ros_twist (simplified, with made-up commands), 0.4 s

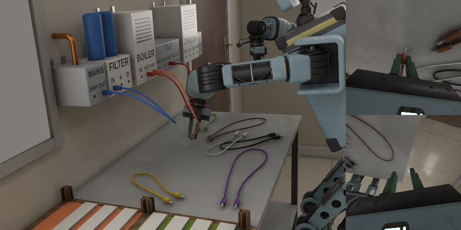R 370 -340 230, 0 1 -100, 44 -90 -1, 35. L 543 143 47, 13 29 -95, -90 -37 -24, 14. Base. Camera -46 1656 613, 39 -88 -28, -92 -39 -7

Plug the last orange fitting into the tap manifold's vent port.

right_twist: {linear: {x: 0.000, y: 0.000, z: 0.000}, angular: {x: 0.00, y: 0.00, z: 0.00}}
right_gripper: {position: 0.035}
left_twist: {linear: {x: -0.240, y: -0.026, z: 0.095}, angular: {x: 0.00, y: 0.00, z: 0.00}}
left_gripper: {position: 0.000}
cmd_vel: {linear: {x: 0.000, y: 0.000}, angular: {z: 0.000}}
